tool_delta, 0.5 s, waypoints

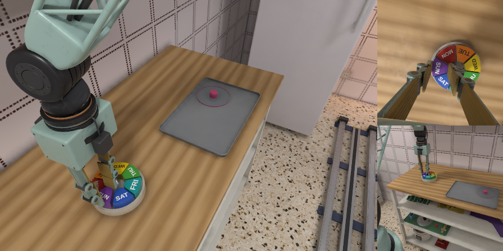R -202 533 334, 0 100 0, 40 0 92, 40. Camera 611, 1 69 72, 100 -1 0

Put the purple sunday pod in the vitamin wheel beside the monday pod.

R500500504500500499461
